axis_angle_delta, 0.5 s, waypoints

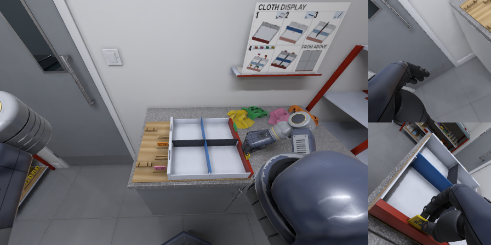R 295 -471 97, 13 1 -99, 43 90 7, 0, tips 15 40 125, 25 53 125, 7 53 126, -10 43 56, -22 42 51. L 357 382 264, -1 0 -100, -94 34 0, 96, tips 15 12 123, 21 -106 124, 4 -106 125, -13 -107 122, -28 -104 102. Base. Head -26 44. Camera 106 -38 645, 64 -32 -70, -44 -90 0

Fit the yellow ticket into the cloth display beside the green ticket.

right position: -0.1 0.0 -0.2; rotation: 0.45 0.89 0.01 0.5; thumb: 0.5 3.6 -1.9; index: -0.4 -1.4 -0.7; middle: -0.3 -2.2 -1.4; ring: 0.0 0.0 0.0; little: 0.1 -0.1 0.1
left position: 0.0 0.0 0.0
base: 0.0 0.0 0.0
